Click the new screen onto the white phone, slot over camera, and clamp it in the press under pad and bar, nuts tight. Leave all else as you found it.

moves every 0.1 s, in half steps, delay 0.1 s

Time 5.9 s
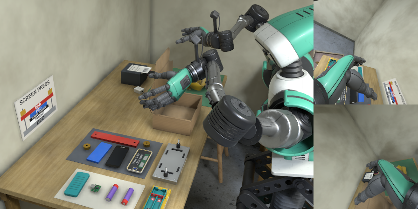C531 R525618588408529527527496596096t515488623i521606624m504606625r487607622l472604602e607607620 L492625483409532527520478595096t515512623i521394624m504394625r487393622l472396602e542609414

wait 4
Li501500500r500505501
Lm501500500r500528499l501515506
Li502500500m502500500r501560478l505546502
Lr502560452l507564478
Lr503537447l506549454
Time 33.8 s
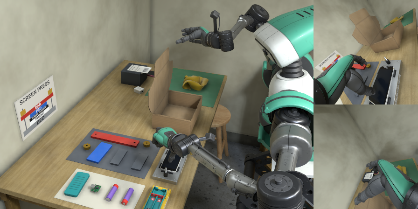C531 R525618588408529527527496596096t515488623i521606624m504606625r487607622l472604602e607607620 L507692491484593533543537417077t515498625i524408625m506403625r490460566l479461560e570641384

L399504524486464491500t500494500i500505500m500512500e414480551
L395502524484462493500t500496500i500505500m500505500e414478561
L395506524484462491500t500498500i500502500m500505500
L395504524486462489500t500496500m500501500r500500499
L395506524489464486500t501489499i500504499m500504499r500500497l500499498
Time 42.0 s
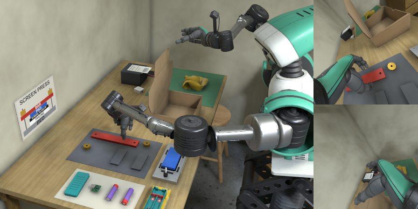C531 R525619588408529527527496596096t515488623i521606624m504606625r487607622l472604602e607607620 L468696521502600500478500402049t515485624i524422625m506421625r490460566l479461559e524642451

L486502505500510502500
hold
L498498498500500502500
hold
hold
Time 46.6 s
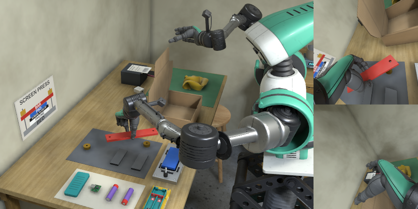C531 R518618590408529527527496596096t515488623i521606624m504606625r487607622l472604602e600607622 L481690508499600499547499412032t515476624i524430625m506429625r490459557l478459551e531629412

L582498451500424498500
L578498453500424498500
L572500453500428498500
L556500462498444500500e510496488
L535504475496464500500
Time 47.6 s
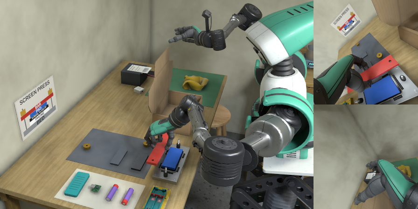C531 R518619590408529527527496596096t515488623i521606624m504606625r487607622l472604602e600607622 L505691493501600499596499471032t515477624i524430625m506429625r490458556l478459551e539630403

B494500500
B482500500
B471500500
B471500500
B482500500
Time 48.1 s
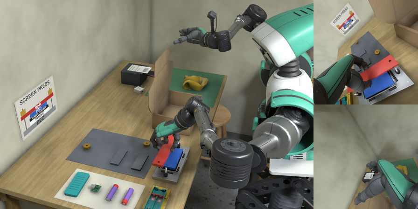C531 R525619588408530527527496596096t515488623i521606624m504606625r487607622l472604602e606607620 L512691491501600499596499471032t515477624i524430625m506429625r490458556l478459551e545629401

hold
hold
hold
hold
hold
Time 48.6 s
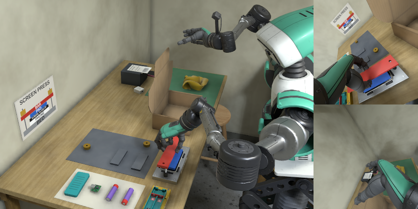C531 R527619587408530527527496596096t515488623i521606624m504606625r487607622l472604602e611607618 L514691491501600499596498471032t515477624i524430625m506429625r490458556l478459551e550630399

hold
L500500500
hold
hold
L502500498
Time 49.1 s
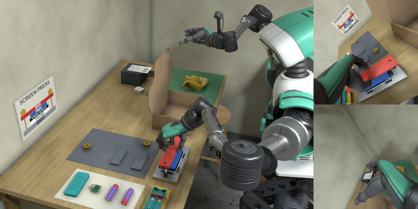C531 R528619587408530527527496596096t515488623i521606624m504606625r487607622l472604602e611607618 L515691490501600499596499471032t515477624i524430625m506429625r490458556l478459551e550630399

L504502496502498500500
L504506498
L502508500
L500510500
L500508500
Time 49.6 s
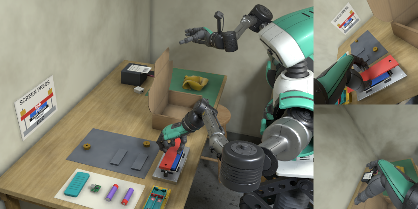C531 R529618587408529527527496596096t515488623i521606624m504606625r487607622l472604602e611607618 L516693490501600500596499472032t515477624i524430625m506429625r490458556l478459551e550630399

hold
hold
L500500498
hold
hold
L500498502
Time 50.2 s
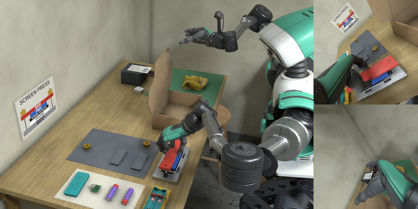C531 R529618587408529527527496596096t515488623i521606624m504606625r487607622l472604602e611607618 L516694490501600500596499472032t515477624i524430625m506429625r490458556l478459551e550631399

L498498502
L498498500
L500498498
L502498498
L504500500
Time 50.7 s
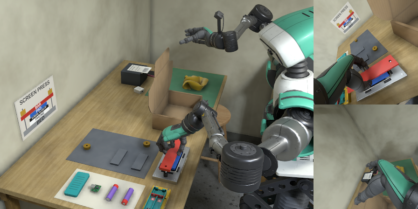C531 R529618587408529527527496596096t515488623i521606624m504606625r487607622l472604602e611607618 L516694490501600500596499472032t515477624i524430625m506430625r490458556l478459551e550631399

hold
L500498502
L498498502
hold
hold
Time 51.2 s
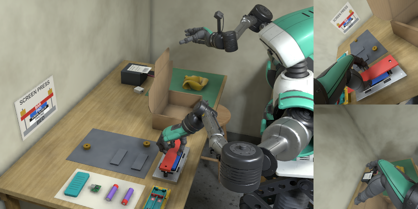C531 R529618587408529527527496596096t515488623i521606624m504606625r487607622l472604602e611607618 L516694490501600500596499472032t515477624i524430625m506430625r490458556l478459551e550631399

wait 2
L500504498
L500510498
L500512500
L500512502t503479494i499510497m499509497r500499500
L502510500t501493498i500503499m500503499
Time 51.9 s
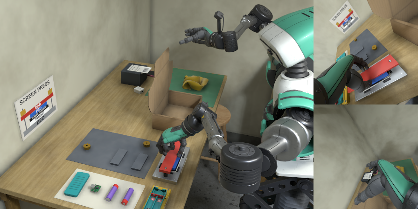C531 R529618587408529527527496596096t515488623i521606624m504606625r487607622l472604602e611607618 L516696490501600500596499472032t515477624i524430625m506430625r490458556l478459551e549632399

L500506500t500501500i500499500m500499500r500501500
Lt500501500i500499500m500499500r500501500
Lt500501500i500498500m500498500
Lt500501500i500498500m500498500
Lt500506500i500495500m500494500r500500501l500501501
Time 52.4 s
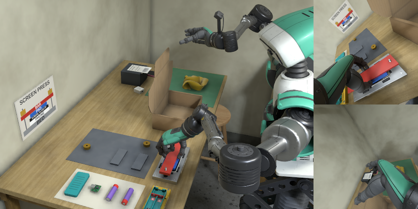C531 R529618587408529527527496596096t515488623i521606624m504606625r487607622l472604602e611607618 L516698490501600500596499472038t515480624i524427625m506427625r490458556l478459551e549632400

Lt500508500i500494500m500494500r500502503l501502503
Lt500506500r500501506l500502505
Lt500502500i500497500
L502498500r500500503l500500502
L502488500r500500502l500499503
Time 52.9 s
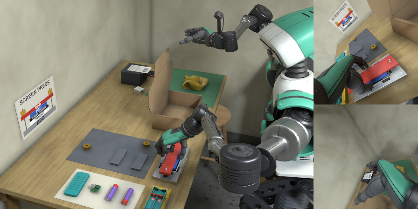C531 R529618587408529527527496596096t515488623i521606624m504606625r487607622l472604602e611607618 L516698490501600500596499472050t515486624i524421625m506421625r490460562l478461556e549632399

L498478502r500500502
L485468515r500500502
L471464535t500497500i500503500m500502500r500500503l501501502
L452474554500502500500t500496500i499502500m500501500e458470556
L437492568t501487499i499506500m500505500r500500499l501500500
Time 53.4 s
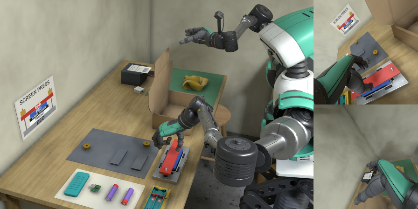C531 R529618587408529527527496596096t515488623i521606624m504606625r487607622l472604602e611607618 L511691495501600500596499472048t515485624i524422625m506422625r490460565l478461559e547630403

L433500573t500497500i500502500m500503500r500500501l500500501
L435502574t501491499i500505500m500505500r500500499l500500499
L441506566t500504500i500499500m500500501r500500501l500500501
L450514554i500499500e474500559
L469520533r500500501
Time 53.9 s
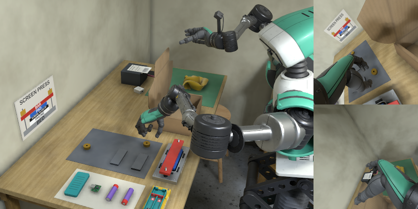C531 R529618587408529527527496596096t515488623i521606624m504606625r487607622l472604602e611607618 L494692513501600499596498471037t516478624i524426625m506426625r490460565l478461559e535626422

L488522512500502502500
L498516500
hold
hold
L502500500
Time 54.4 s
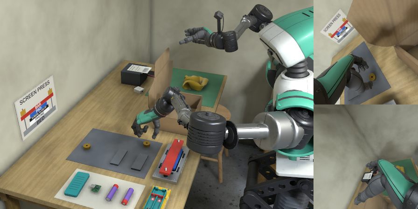C531 R529618587408529527527496596096t515488623i521606624m504606625r487607622l472604602e611607618 L491695516501600499595499470042t515481624i524425625m506425626r490460566l478461560e532627427

L502502500
L500514500
L500528498
L500534498500500502500
L500530500
L500524500
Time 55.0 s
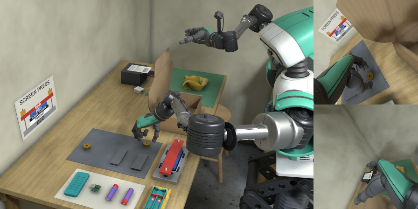C531 R529618587408529527527496596096t515488623i521606624m504606625r487607622l472604602e611607618 L491701516500600499595500470042t515481624i524425625m506425626r490460566l478461560e532630428

L500520500t500498500i500502500m500504499
L500512500t500492500i500508500m500509499
L500506500t500494501i500506501m500505500
Lt500490499i500504500m500504499r500500499l501500499
Lt500501500i500501500m500501500r500499500l501500500
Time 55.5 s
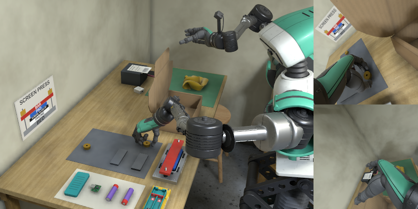C531 R529618587408529527527496596096t515488623i521606624m504606625r487607622l472604602e611607618 L491705516499600499595500470029t515476624i524431626m506432625r490460566l478461560e532632429

Lt500496500i500505500m500505500r500500501
Lt500494499i500505499m500503499r500500499
Lt502477493i499512496m500510496r500500497l500500498
Lt502476491i498511496m500510495
L502486500t501483494i499508497m500508497r500500497l501500497
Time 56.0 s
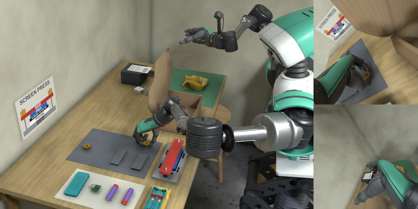C531 R529618587408529527527496596096t515488623i521606624m504606625r487607622l472604602e611607618 L491705516500600499595500470021t515471624i524435625m506435624r490460565l479461559e532632429

L502470498t501482494i498510497m499510497r500500497l501500497e504480492
L504444490500496500500i498511497
L509428478500490500500r500500497l500500498
L520442449500476500500t501481494r500500497l500500498
L529470417500462500500t502480493l500500498e526486449
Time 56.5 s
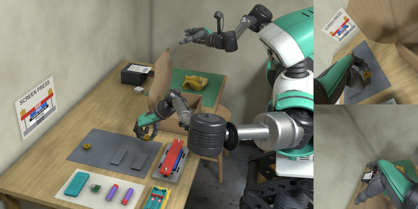C531 R529618587408529527527496596096t515488623i521606624m504606625r487607622l472604602e611607618 L493693512499600499597501475019t515470623i523436625m505436625r490460560l479460555e534626423

L536490403500454498500t502479493i499512497m501510496r500499497l500499498e530492441
L538496401498452498500t502478493m500511496l500499498
L538500401498452498500t501479493
L536502401498454500500t501481494i498510497m500510496r499499499l500499499
L536502405498456500500t501485495i498508497m501508497l500499499
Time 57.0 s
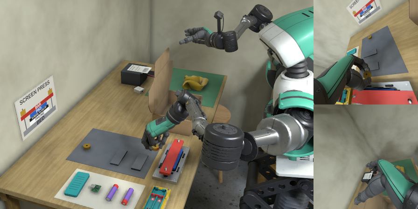C531 R529618587408529527527496596096t515488623i521606624m504606625r487607622l472604602e611607618 L502690487500600500599500517018t516469623i525437625m505436625r490459557l479459552e543627407

L531500415498460498500t500487497i498507498m501507498r499499499
L522500439498470498500t500489497i498506498m500506498r500498499
L513500463498480500500t500490497m500505498
L507500482t501490497i499505499
L502500494t501491498
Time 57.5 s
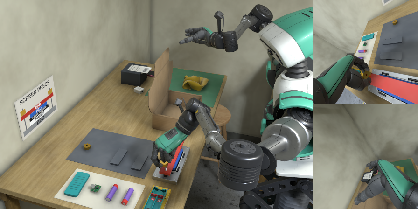C531 R529618587408529527527496596096t515488623i521606624m504606625r487607622l472604602e611607618 L509690471500600499590500543020t515470624i524437625m506435625r490457556l478458551e549630400

L500500498500500498500t501489497m500506498
L500500500t501488497i499506498e500492500
hold
hold
L504502500t501489497
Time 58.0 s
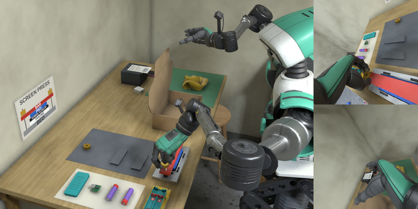C531 R529618587408529527527496596096t515488623i521606624m504606625r487607622l472604602e611607618 L509691470501600499590499544020t515471624i524437625m506435625r490457556l478458551e550629399

L508506498
L506508498
L502508500
L500508500
L500508500t500493498i499503499m500504498
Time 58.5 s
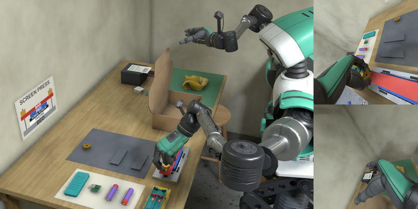C531 R529618587408529527527496596096t515488623i521606624m504606625r487607622l472604602e611607618 L510692470501600499590499544020t515471624i524437625m506435625r490457556l478458551e550630399

L500506500
L500504500t500492498
Lt500490498i499504499
Lt501487497i498505499m500505499
Lt501484495i498507498m500507498
Lt501483495i498508498m500508498
L500502498500504500500
L500500498500526500500t501485496i499507498m500507498
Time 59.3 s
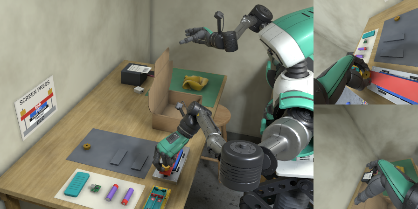C531 R529618587408529527527496596096t515488623i521606624m504606625r487607622l472604602e611607618 L510694470501600499590500543019t515471624i524437625m506436625r490457556l478458551e550630399

L498500498500554498500t501486496i499506498
L500500498500586498500t500487496m501505497
L500500498502606500500t500488497i499505499m501504498
L500500496502608500500t499489497i499504499
L500500496502602500500t499488497i499505499
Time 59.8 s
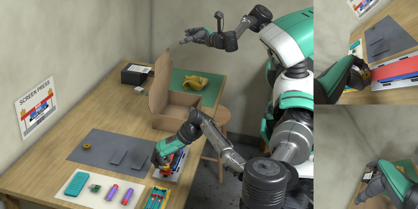C531 R529618587408529527527496596096t515488623i521606624m504606625r487607622l472604602e611607618 L510694470502600499597498478020t516471624i524436625m506436624r490457556l478458551e568638386

L500500498502598500500i499506498
L500500498502594500500
L498500498502586500500t499491498i499505499m500504499
L498500498502554500500t500497500i499502500m500502500
Lt500501500i500499500m500499500
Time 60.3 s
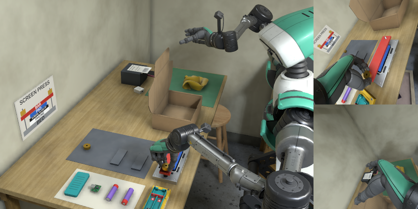C531 R529618587408529527527496596096t515488623i521606624m504606625r487607622l472604602e611607618 L510694470501600499549498413020t517471624i524436625m506435625r490457556l478458551e572639384

L500500498t500501500i500499500
Lt499502500i500498500m500498500
Lt500503500i500498500m500497500
Lt499506500i499494500m500494500r500501501l500501501
Lt499510500i499489499m500489500r500501502l500501504
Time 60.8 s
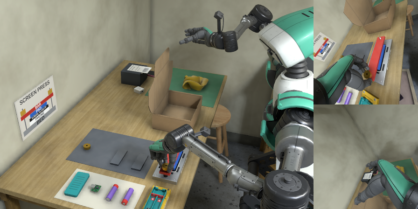C531 R529618587408529527527496596096t515488623i521606624m504606625r487607622l472604602e611607618 L510694469501600499546498411028t516474625i524432626m506431625r490457556l478459551e572639384

Lm500492501r500502506l500501503
Li500495500m500496500r500501504l501501506
Lr500503504l501501504
Lr500502504l501501504
Li500501500l500500502
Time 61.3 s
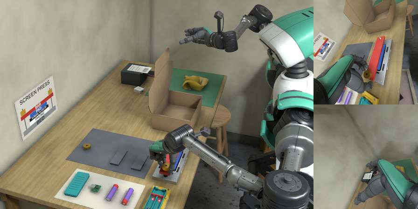C531 R529618587408529527527496596096t515488623i521606624m504606625r487607622l472604602e611607618 L510694469501600499546498411044t515483624i524423625m506424625r490461563l479461558e572639384

hold
Lr500499501l500500501
Lr500499501
Lr500499501
L496500504
L475502517500502500500r500500501
L455502530e445476524
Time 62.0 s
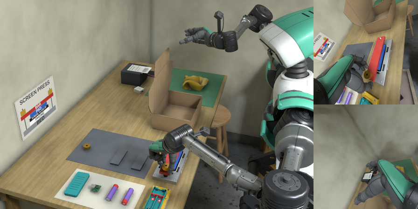C531 R529618587408529527527496596096t515488623i521606624m504606625r487607622l472604602e611607618 L508694471501600499546498411044t515483624i524424625m506424625r490460565l478461560e569638385

L459502536500502500500e447474530
L475498537t500496500
L498500538
L519500535t503493499
L533500521
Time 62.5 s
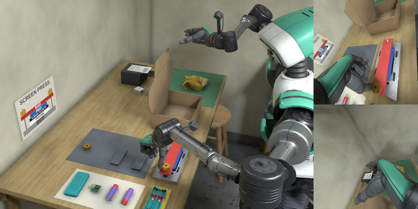C531 R528618587408529527527496596096t515488623i521606624m504606625r487607622l472604602e611606618 L503694480502600499545498411043t511481624i524424625m506424625r490460566l478461560e559634391

L540500504t506499500
L535500483t506502501
L523500467t505505501
L506502460t502508501
L485502461t498511501
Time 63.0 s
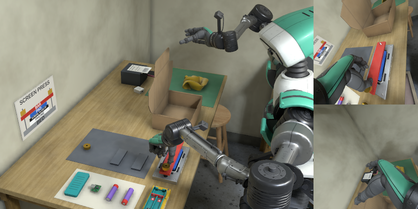C531 R529618587408529527527496596096t515488623i521606624m504606625r487607622l472604602e611606618 L510694477501600499545498411036t523475623i524424625m506424625r490460566l478461560e566637387

L469502475t494512501
L458500492t492510501
L461500512t487502500
L475500529t489494500
L496498538t491489500
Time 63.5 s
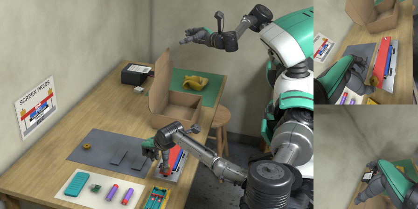C531 R529618586408529527527496596096t515488623i521606624m504606625r487607622l472604602e611606618 L503695475502600499545498411056t516495624i524424625m506424625r490460566l478461560e563636388

L517498535t497488500
L531498521t502488500
L538500503t506491500
L537500485t509496501
L527502469t509503501
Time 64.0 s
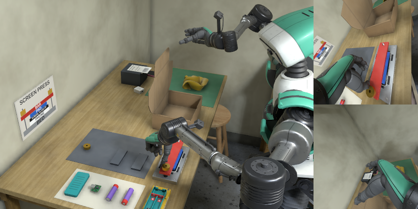C531 R529618587408529527527496596096t515488623i521606624m504606625r487607622l472604602e611606618 L508694480501600499545498411033t510471623i524424625m506424625r490460566l478461560e562636389

L508502460t508509502
L488504459t504516502
L469504471t497520503
L458504486t492524503
L460504502t485526503e471486515
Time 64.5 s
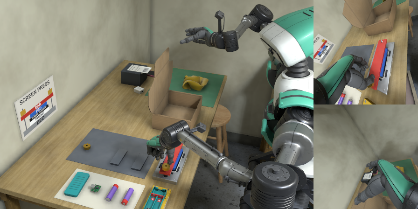C531 R530618587408529527527496596096t515488623i521606624m504606625r487607622l472604602e611606618 L506694476502600499545498411032t535471622i524424625m506424625r490460566l478461560e564636388

L467506513t477525502e471482517
L485506519t472523501
L503506518t470519500
L522506507t473517499
L534508493t479515498
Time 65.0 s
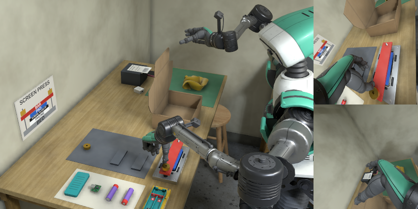C531 R529619587408529527527496596096t515488623i521606624m504606625r487607622l472604602e611607618 L504694482502600499546498411045t518484624i524424625m506424625r490460566l478461560e559633391

L533508475t484515498
L524508459t491518499
L504508450t494523500
L486508449t494529500
L470508459t492537500
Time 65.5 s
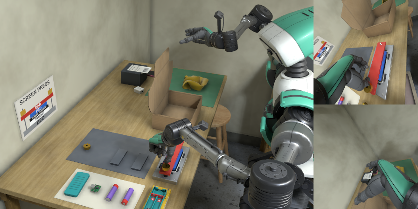C531 R529619588408529527527497596096t515488623i521606624m504606625r487607622l472604602e611607618 L509694478501600500545499411025t516464622i524424625m506424625r490460566l478461560e565636387

L461508473t488544500
L462510491t483547499
L478512509t485545499
L501504528t501512499
L519498535t508485503
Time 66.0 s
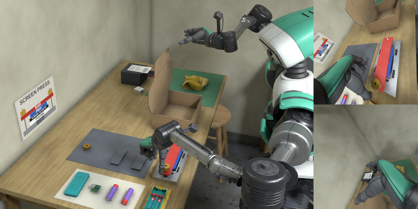C531 R528618586408529526526496596096t515488623i521606624m504606625r487607622l472604602e610607618 L502695478502600499545498411069t504508621i524424625m506424625r490460566l478461560e560634390

L533498523t510478503
L540498506t512475502
L540500490t520475502
L535500477t526476502
L521500469t529479501
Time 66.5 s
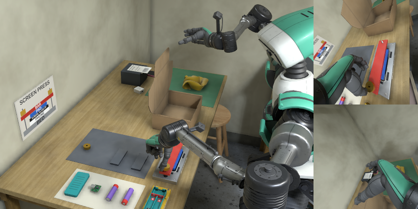C531 R528618586408530527527496596096t515488623i521606624m504606625r487607622l472604602e611607618 L507695477501600499544499410051t495489621i524424625m506424625r490460566l478461560e563636388

L507500468t530480500
L497498482t524479498
L494498494
Lt506489498
Lt502493498
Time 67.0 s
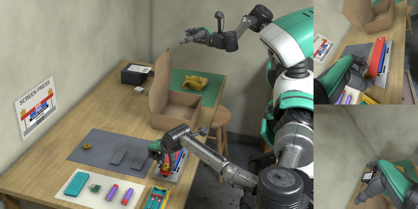C531 R529618587408529527527496596096t515488623i521606624m504606625r487607622l472604602e611607618 L509695472502600499545498411036t530475623i524424625m506424625r490460566l478461560e569638385

Lt499496499
L496498502t496499500
L478498507t493501501
L459496514500498500500t491502501
L457496522t488500501e459480522
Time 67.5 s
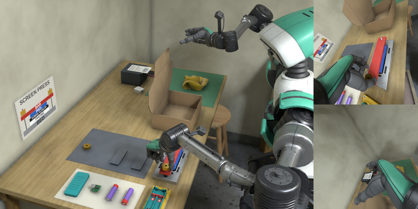C531 R529618587408529527527496596096t515488623i521606624m504606625r487607622l472604602e611607618 L506695473503600499545498411046t535484624i524424625m506424625r490460566l478461560e565637387

L465498531t484494500e465480521
L481498535t481485500e471486519
L497498534t480476500e484490509
L511496524t478470499
L520498507t478471498
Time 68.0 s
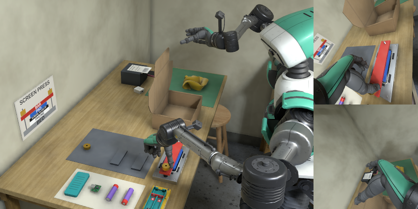C531 R529618586408529527527496596096t515488623i521606624m504606625r487607622l472604602e611607618 L506694480502600499546498411050t530489624i524424625m506424625r490460566l478461560e560634390

L525502483t481485496
L521500469t496503500
L503498462t501513503
L485502463t504522505
L473506473t502529506
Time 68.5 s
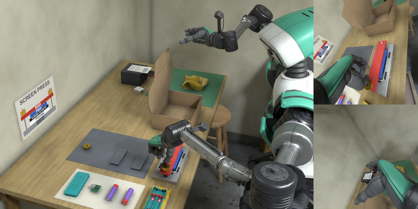C531 R529618587408529527527496596096t515488623i521606624m504606625r487607622l472604602e611607618 L508694477501600500545499411021t516460619i524424625m506424625r490460566l478461560e565636387

L465508485t496535505
L466508499t491539505
L479510513t489540503
L501508524t493535500
L519502531
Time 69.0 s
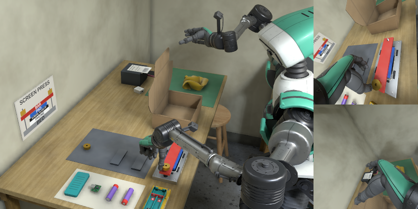C531 R528619586408530526527496596096t515488623i521606624m504606625r487607622l472604602e611607618 L502695478502600499546498411060t510499624i524424625m506424625r490460566l478461560e560634390

L531498521t502506499
L540498508t508496501
L538498490t515490503
L529498479t520486503
L509498472t519482502
